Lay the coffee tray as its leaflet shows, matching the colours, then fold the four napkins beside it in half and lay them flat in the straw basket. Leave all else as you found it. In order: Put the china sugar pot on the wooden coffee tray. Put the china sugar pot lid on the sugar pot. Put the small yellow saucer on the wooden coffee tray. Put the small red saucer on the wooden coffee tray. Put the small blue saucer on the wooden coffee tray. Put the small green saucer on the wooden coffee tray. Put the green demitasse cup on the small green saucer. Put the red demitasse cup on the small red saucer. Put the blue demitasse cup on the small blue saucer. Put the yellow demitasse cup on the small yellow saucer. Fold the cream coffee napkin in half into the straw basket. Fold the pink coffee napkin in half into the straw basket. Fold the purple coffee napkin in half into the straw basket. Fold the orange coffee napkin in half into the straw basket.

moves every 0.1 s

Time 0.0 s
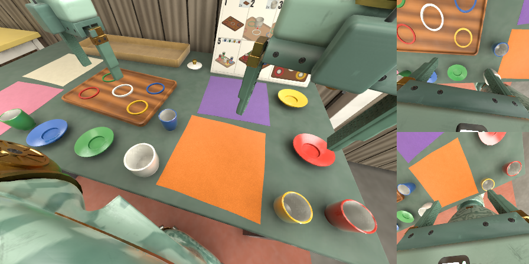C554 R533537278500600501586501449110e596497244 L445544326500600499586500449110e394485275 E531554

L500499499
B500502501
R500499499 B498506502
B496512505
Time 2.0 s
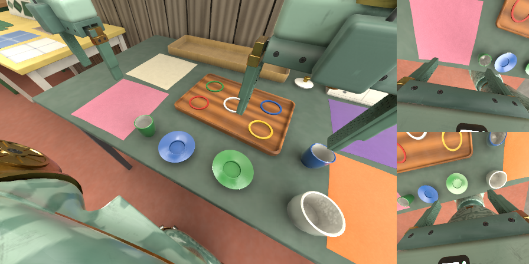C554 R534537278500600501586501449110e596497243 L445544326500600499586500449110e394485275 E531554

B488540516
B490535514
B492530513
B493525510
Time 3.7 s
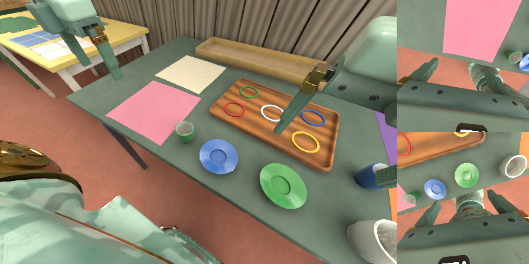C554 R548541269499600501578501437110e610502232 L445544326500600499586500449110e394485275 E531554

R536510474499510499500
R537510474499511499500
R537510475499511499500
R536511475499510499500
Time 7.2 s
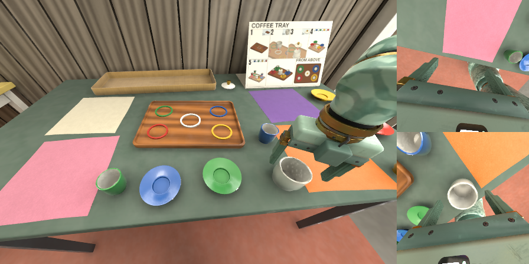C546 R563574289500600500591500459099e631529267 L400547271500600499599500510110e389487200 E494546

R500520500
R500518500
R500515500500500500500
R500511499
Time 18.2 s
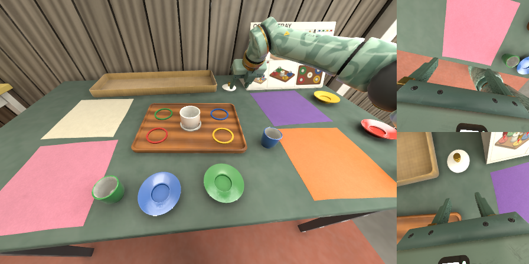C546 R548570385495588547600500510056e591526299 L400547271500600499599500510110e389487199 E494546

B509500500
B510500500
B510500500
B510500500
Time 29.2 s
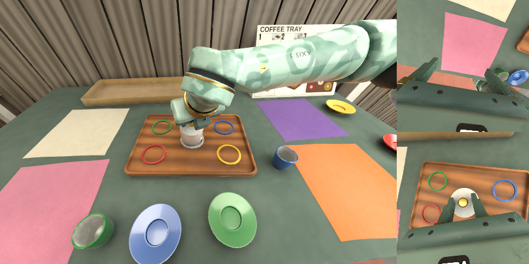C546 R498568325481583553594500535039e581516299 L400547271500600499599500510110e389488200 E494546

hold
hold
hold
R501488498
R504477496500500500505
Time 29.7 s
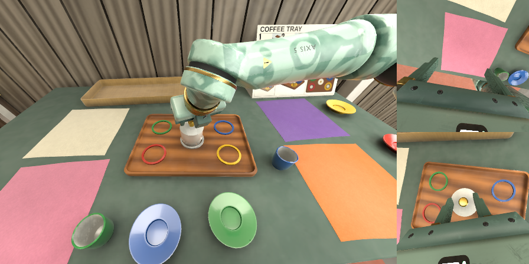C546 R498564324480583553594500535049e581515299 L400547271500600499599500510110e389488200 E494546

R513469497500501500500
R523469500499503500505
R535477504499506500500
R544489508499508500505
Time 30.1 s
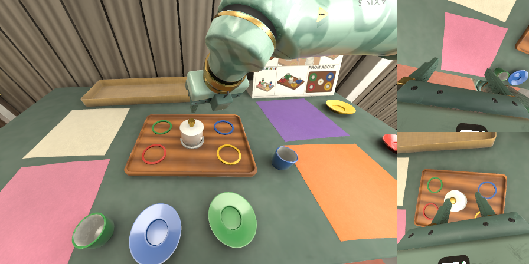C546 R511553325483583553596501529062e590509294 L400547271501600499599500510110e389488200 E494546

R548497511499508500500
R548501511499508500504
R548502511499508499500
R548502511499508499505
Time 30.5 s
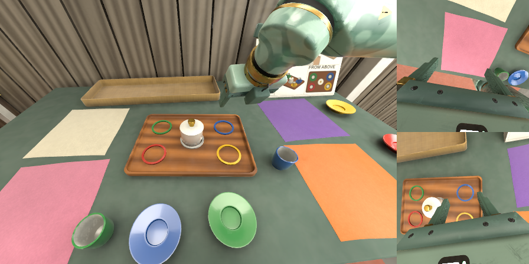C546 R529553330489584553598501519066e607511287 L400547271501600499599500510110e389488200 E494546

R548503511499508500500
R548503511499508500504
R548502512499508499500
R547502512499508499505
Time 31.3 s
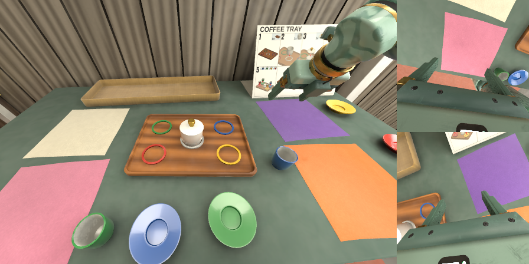C546 R575556341502586551600502494089e629521269 L400547271500600499599500510110e389488200 E494546

R547502511499508499500
R548502511499508500505
R548502511499508500500
R547502511499508499504
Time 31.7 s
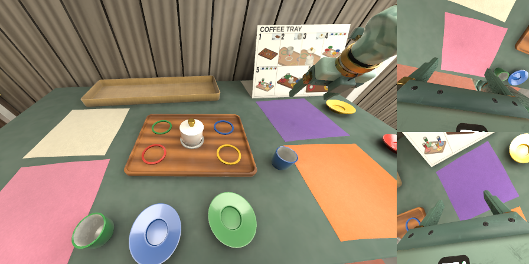C546 R596557346508587549598502482098e633525262 L399547271500600499599500510110e389488200 E494546

R547502512499508499500
R548502512499508500505
R548502511499508500500
R548502511500508499505
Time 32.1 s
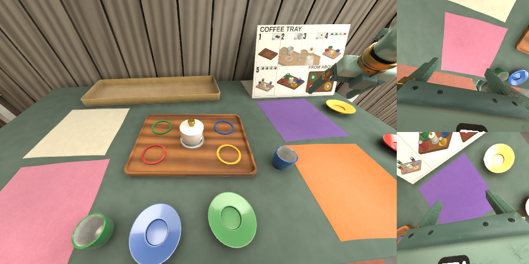C546 R615558351512588546596501472103e635527260 L400547271500600499599500510110e389488200 E494546

R547503512500508499500
R546504513499508499500
R545507515500508499500
R542511517501508499500e494497512
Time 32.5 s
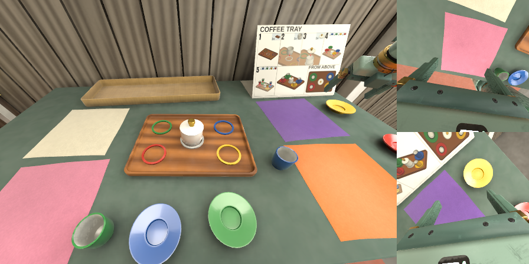C546 R636561356518588543592501461108e634528262 L400547271500600499599500510110e389488200 E494546

R538514518501508499500e492496513
R533514518502508498500
R526515517502507498500
R521514515502505499500
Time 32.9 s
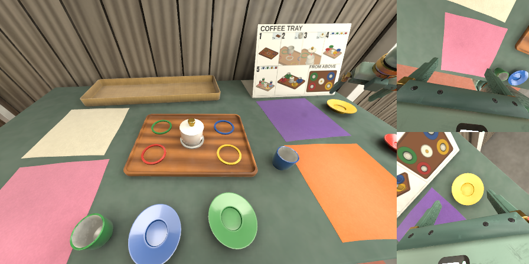C546 R652568364525588542586500449108e630527269 L400547270500600499599500510110e389487199 E494546

R516511512502504499500e490498514
R512508509501503499500e490494512
R506503506e493497507
Re497498502
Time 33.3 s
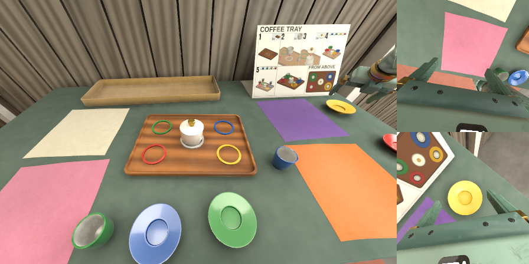C546 R657572368527587541584500446108e626527274 L400547271500600499599500510110e389488200 E494546

R499499501501500500500
hold
R500500500500501500500
R501504501500503500500
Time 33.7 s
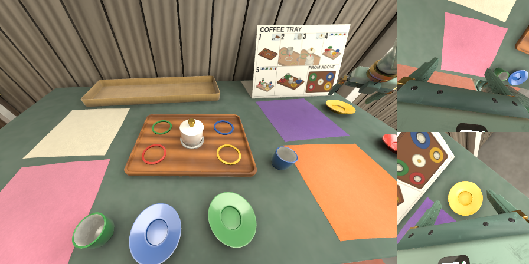C546 R657573368527587542584500445108e626527275 L400547271500600499599500510110e389488200 E494546

R502508501501505500500
R503512502501507500500
R503515502500508500500
R502515502500507500500
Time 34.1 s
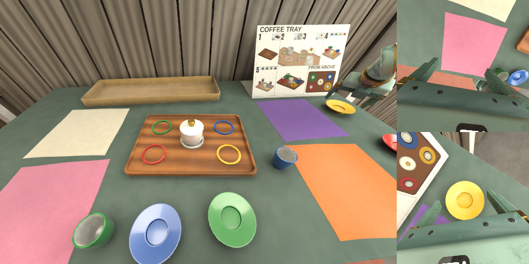C546 R658579369531587539577500437108e624529277 L400547271500600499599500510110e389488200 E494546

R501514501500504500500
R501513500
R500511499
R500509499
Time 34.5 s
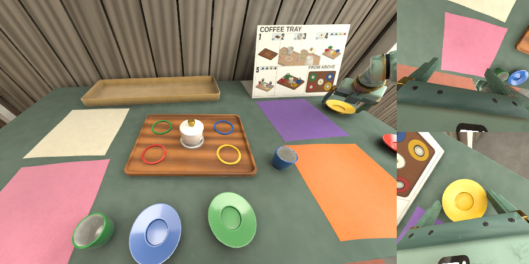C546 R658584370532587538576500435108e623532278 L399547271500600499599500510110e389488200 E494546

R500506499
R500503499
hold
hold
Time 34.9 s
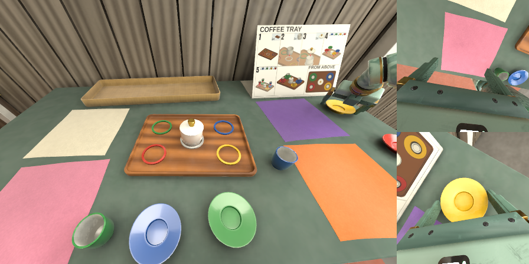C546 R658586370532587538576500435108e624532278 L399547271500600499599500510110e389488200 E494546

R501499500501500500495
hold
R500499500500500500495
hold
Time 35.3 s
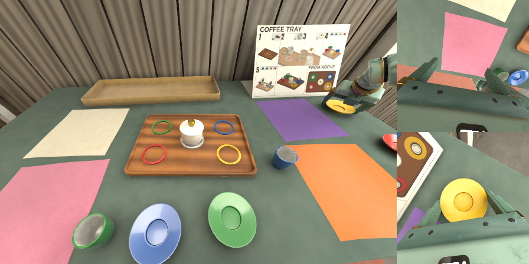C546 R658586370532587538576501435101e624533278 L399547271500600499599500510110e389488200 E494546

hold
R500499499
R500499499500500500495
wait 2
R500488500
R499475499
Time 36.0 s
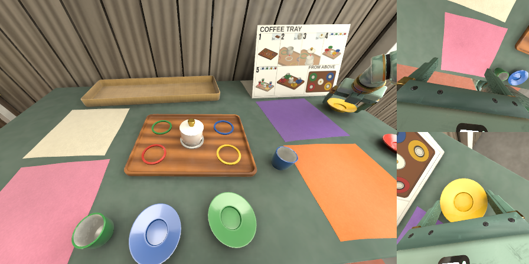C546 R658582370532587538576501435101e623532278 L399547271500600499599500510110e388488200 E494546

R494464496
R487461493
R474469488500496500500
R462481483500493500500
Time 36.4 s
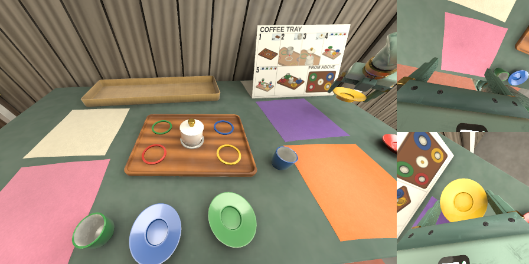C546 R650568366531586540579501438101e627525273 L399547271500600499599500510110e389488200 E494546

R456491480500492500500
R454497478499492500500
R453500478499492501500
R452500478499492501500
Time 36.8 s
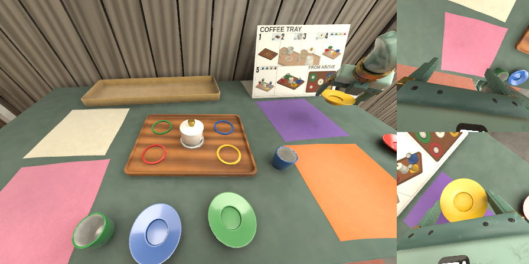C546 R632567358527586543584500446101e633524263 L399547271500600499599500510110e389488200 E494546

R452500478499492501500
R453500478500492501500
R453500478500492501500
R453500478499492501500
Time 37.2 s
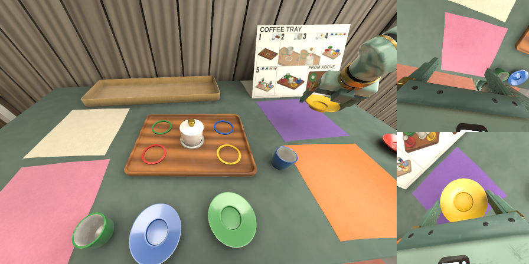C546 R612567349522586546590501457101e635525260 L399547271500600499599500510110e389488200 E494546

R453500478499492500500
R453500478500492500500
R453499477500492501500
R453500477499492501500
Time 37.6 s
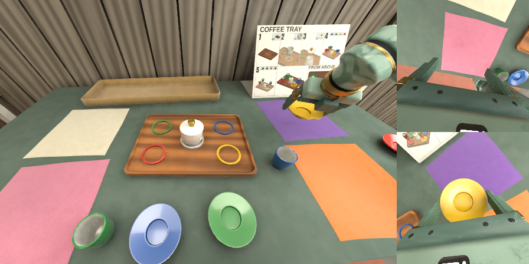C546 R589567338515586548595501469101e634523261 L399547271500600499599500510110e389488200 E494546

R453500478499492500500
R453500478500492500500
R453500478500492501500
R453500477499492501500
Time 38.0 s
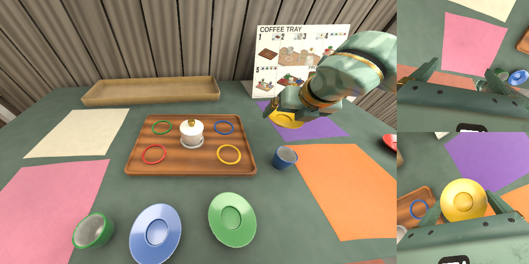C546 R568567329510586550598500480101e629519268 L400547271500600499599500510110e389488200 E494546

R453500477499492500500
R452500478500492500500
R453500478500492501500
R454500478499492501500
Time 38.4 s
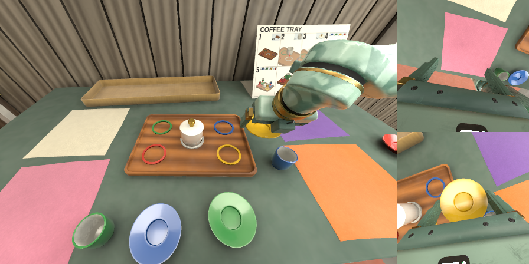C546 R548567319504586551600500491101e618513278 L400547271500600499599500510110e389488200 E494546

R457503479499492501500e470487521
R461507481500492501500
R467510484
R474513486499498500500e471497517
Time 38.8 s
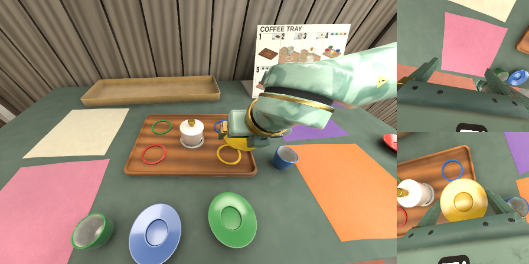C546 R532570312500586551600500500101e604509287 L400547271500600499599500510110e389487200 E494546

R481514490e476499513
R487513493e483502510
R494507496e492502505
hold
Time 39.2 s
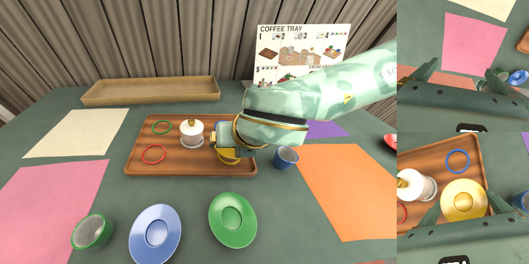C546 R527575309500587550600500500101e597508291 L400547270500600499599500510110e389487199 E494546

hold
hold
R500503500
R500508500
R499511500
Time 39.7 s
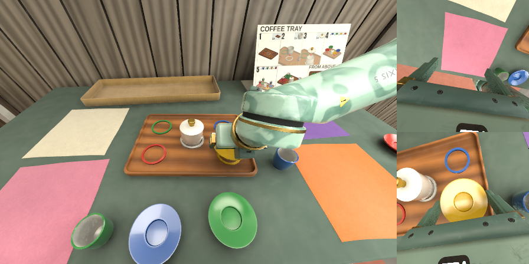C546 R527577310500587550600500500101e596510292 L400547270500600499599500510110e389487199 E494546

R499512500
R500511500
R501509500
R500507500
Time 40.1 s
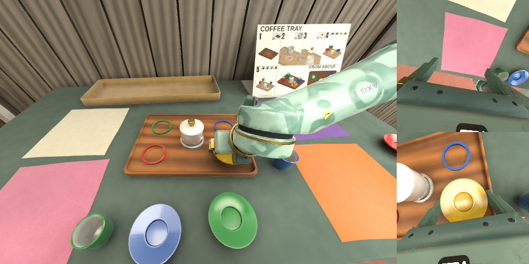C546 R527582310500587550600500500101e595512293 L400547270500600499599500510110e389487199 E494546

R500506499
hold
hold
hold
R500501499500500500510
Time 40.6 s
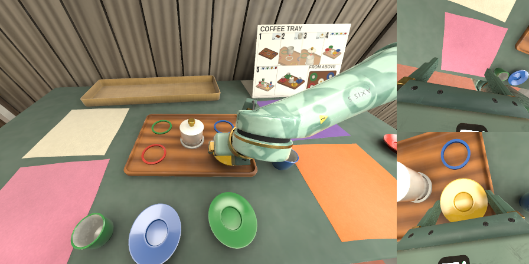C546 R527583310500587550600500500101e595513294 L400547270500600499599500510110e389487199 E494546

hold
hold
hold
hold
hold
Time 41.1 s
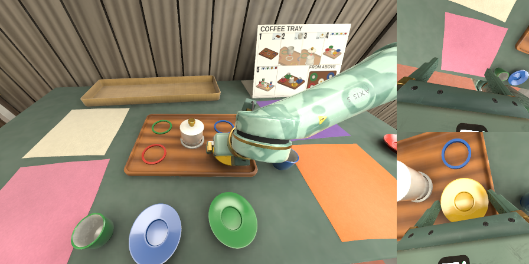C546 R527583310499586550600500501110e595513294 L400547270500600499599500510110e389487199 E494546

R502489500
R502477500
R502465500
R504460500
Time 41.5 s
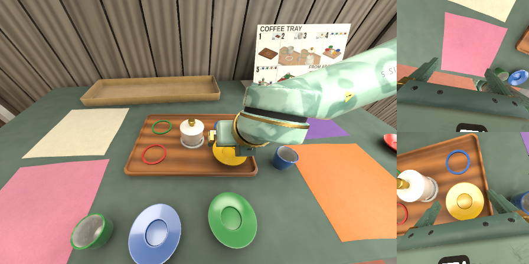C546 R527572310499587550600501500110e597508291 L400547270500600499599500510110e389487199 E494546

R515465501499504501500
R529474501497509502500
R540485501496512502500
R546495501496514502500
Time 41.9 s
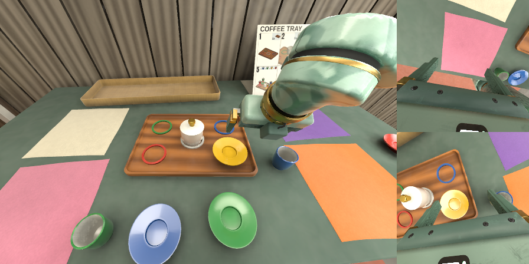C546 R541562310503589546599503487110e609506281 L400547270500600499599500510110e389487199 E494546

R548500501496514503500
R549500501496514503500
R550500501496515502500
R549501501496515502500e531524471
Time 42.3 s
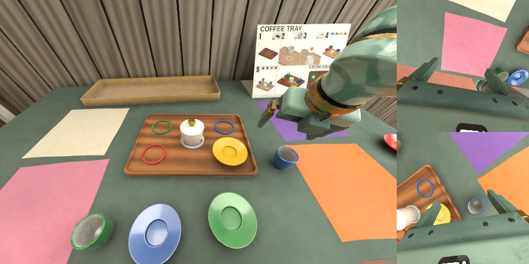C546 R560562311507591540595507468110e626513268 L400547270501600499599500510110e389487199 E494546

R549501501495515502500e526526473
R549501501495515502500e523526473
R549501501496515502500e519524473
R549500501496515502500e515522475
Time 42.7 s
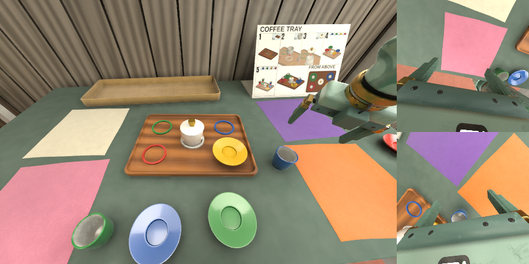C546 R585563312510595531583509446110e636525256 L400547271501600499599500510110e389488200 E494546

R549500501496514502500e512520477
R549501501496514502500
R549500501495515502500
R549500501495515502500
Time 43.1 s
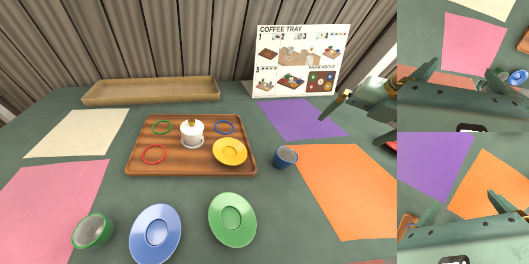C546 R603563312511597523571508431110e641533246 L399547271500600499599500510110e389488200 E494546

R549500502496515502500
R549500502496515502500
R549500501496514501500
R549501501495514501500
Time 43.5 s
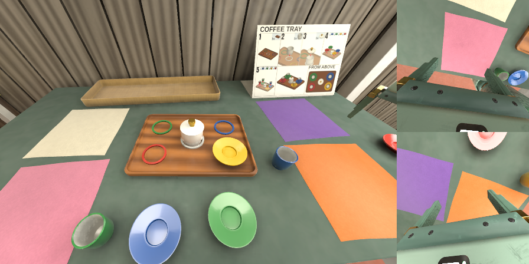C546 R627563313510599513552506415110e642537242 L400547271500600499599500510110e389488200 E494546

R549501501495515502500
R549501502496515502500
R548504502496515501500
R546507501496514501500
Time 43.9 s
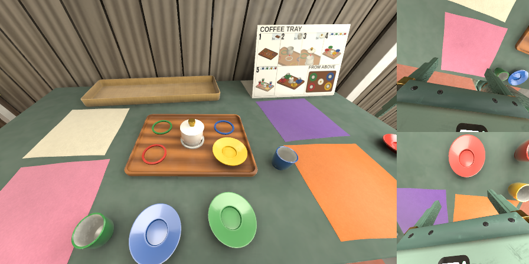C546 R648565313506600504532502405110e642536243 L400547271500600499599500510110e389488200 E494546

R542511502497512502500
R537514502498510503500
R531516502498509502500
R526515502499507501500
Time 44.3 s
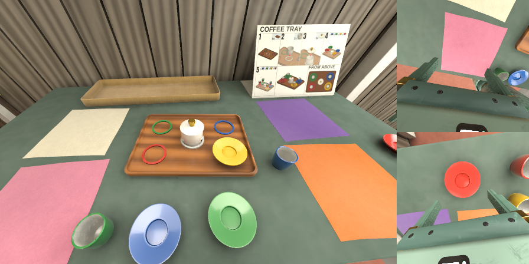C546 R663571314501600500518500402110e641535247 L400547271500600499599500510110e389488200 E494546

R520513501500505501500
R515510501500504501500
R509506500
R503502500
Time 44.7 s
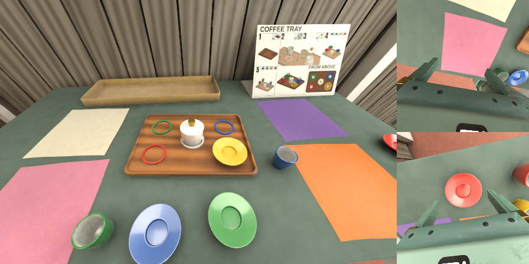C546 R668575315499600500513500401110e640534250 L400547271500600499599500510110e389488200 E494546

hold
hold
R500504499500501499500
R500508499500502500500
R500511498500502500500
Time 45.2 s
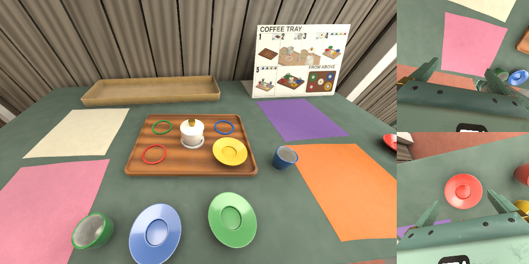C546 R668576315500600500512500401110e640535249 L400547271500600499599500510110e389488200 E494546

R501514498500502499500
R500515498500502500500
R500513499
R500511499
